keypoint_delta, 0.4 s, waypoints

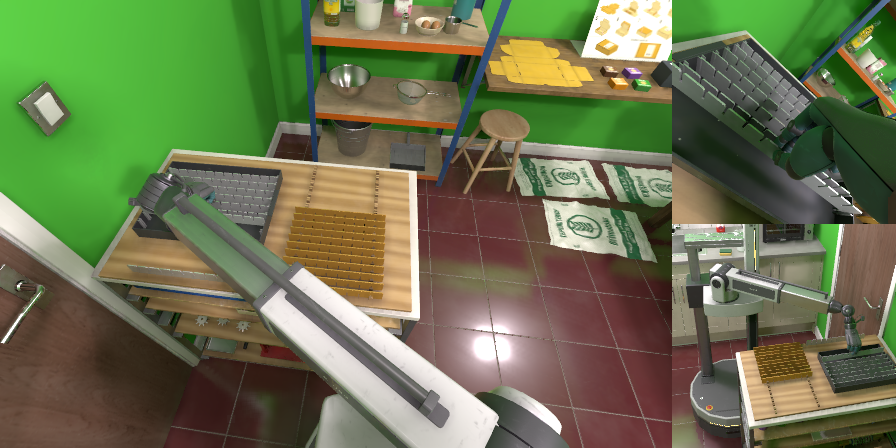R -380 714 573, -1 100 0, 8 0 100, 0, tips 14 41 122, 23 53 121, 6 53 123, -8 28 65, -17 31 58. Base. Head 10 53. Camera 1669, 0 80 60, 100 0 0

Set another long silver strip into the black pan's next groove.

R497522499505500501505500501t501511496i500497499m500494497r500500499l500500499 B500500500
